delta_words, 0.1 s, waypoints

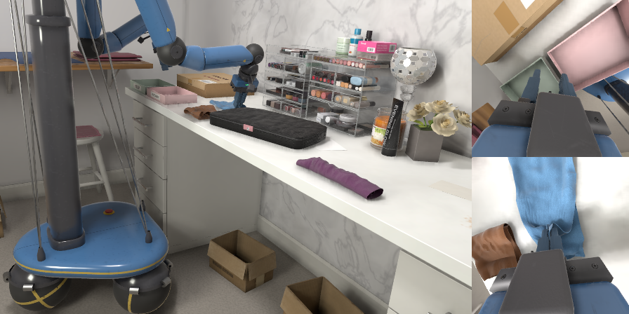R 28 343 1653, -20 92 35, 92 5 40, 6. L -299 245 1936, 22 97 14, -21 18 -96, 40. Base. Camera 1126, 2 32 95, 100 -6 0

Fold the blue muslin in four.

R right 0 open 40 L right 1 B500499500
